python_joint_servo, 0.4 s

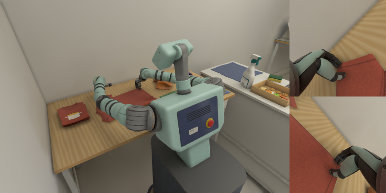R joints 85 28 -52 60 64 -79 66, 729 -67 793, 0 1 -100, 100 9 0, 25, tips 13 20 104, 18 58 105, 3 57 105. L joints 85 35 -45 38 67 -66 43, 790 249 794, 1 0 -100, -100 -8 -1, 24, tips 13 -21 104, 18 -58 105, 4 -57 105. Torso joints 131. Base. Camera -401 466 1523, 74 -39 -55, -48 -87 -4
right.servo_j([1.480, 0.483, -0.900, 1.048, 1.118, -1.375, 1.144])
right.gripper.move(0.025)
right.move_thumb(0.013, 0.020, 0.104)
right.move_index(0.018, 0.058, 0.105)
right.move_middle(0.003, 0.057, 0.105)
left.servo_j([1.488, 0.614, -0.783, 0.668, 1.168, -1.158, 0.752])
left.gripper.move(0.024)
left.move_thumb(0.013, -0.021, 0.104)
left.move_index(0.018, -0.058, 0.105)
left.move_middle(0.004, -0.057, 0.105)
torso.move(0.131)
base.move(0.000, 0.000, 0.000)

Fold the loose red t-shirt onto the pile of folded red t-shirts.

right.servo_j([1.468, 0.492, -0.901, 1.075, 1.114, -1.385, 1.161])
right.gripper.move(0.013)
right.move_thumb(0.013, 0.025, 0.104)
right.move_index(0.018, 0.050, 0.105)
right.move_middle(0.003, 0.051, 0.105)
left.servo_j([1.443, 0.653, -0.788, 0.776, 1.137, -1.153, 0.819])
left.gripper.move(0.011)
left.move_thumb(0.013, -0.026, 0.104)
left.move_index(0.018, -0.052, 0.105)
left.move_middle(0.004, -0.049, 0.105)
